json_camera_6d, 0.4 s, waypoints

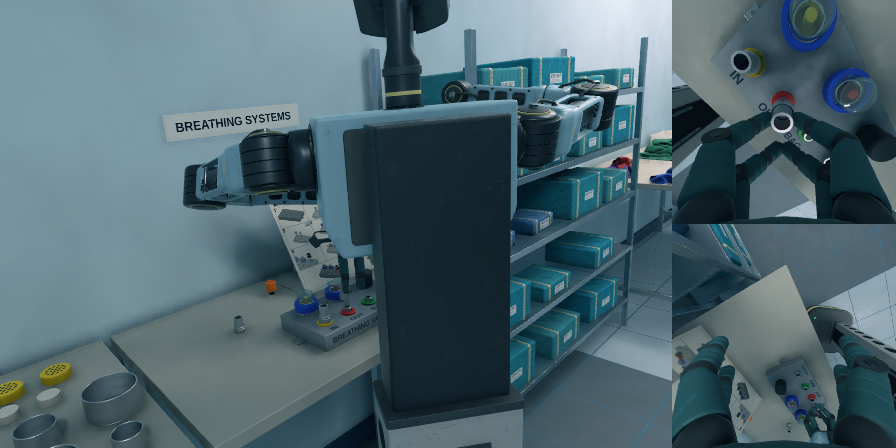R 325 -114 1233, 9 96 25, 25 22 -94, 112, tips 19 -66 131, 19 66 131, -19 66 131, -19 -66 131. L 39 140 1092, 9 96 25, -6 -25 97, 16, tips 18 14 131, 19 -18 131, -19 -7 130, -19 4 129. Base. Camera 525, -9 -96 -25
{"right": {"position": [0.325, -0.114, 1.233], "rotation": [0.964, -0.147, 0.220, 0.249, 0.224, -0.942], "gripper": 0.112, "thumb": [0.019, -0.066, 0.131], "index": [0.019, 0.066, 0.131], "middle": [-0.019, 0.066, 0.131], "ring": [-0.019, -0.066, 0.131]}, "left": {"position": [0.039, 0.140, 1.092], "rotation": [-0.995, 0.098, -0.033, -0.057, -0.248, 0.967], "gripper": 0.016, "thumb": [0.018, 0.014, 0.131], "index": [0.019, -0.018, 0.131], "middle": [-0.019, -0.007, 0.130], "ring": [-0.019, 0.004, 0.129]}, "base": [0.000, 0.000, 0.000]}

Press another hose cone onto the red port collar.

{"right": {"position": [0.325, -0.114, 1.233], "rotation": [0.964, -0.146, 0.220, 0.249, 0.224, -0.942], "gripper": 0.112, "thumb": [0.019, -0.066, 0.131], "index": [0.019, 0.066, 0.131], "middle": [-0.019, 0.066, 0.131], "ring": [-0.019, -0.066, 0.131]}, "left": {"position": [0.041, 0.145, 1.093], "rotation": [-0.994, 0.101, -0.032, -0.056, -0.247, 0.967], "gripper": 0.001, "thumb": [0.018, 0.007, 0.127], "index": [0.019, -0.006, 0.126], "middle": [-0.019, 0.002, 0.125], "ring": [-0.019, -0.004, 0.125]}, "base": [0.000, 0.000, 0.000]}
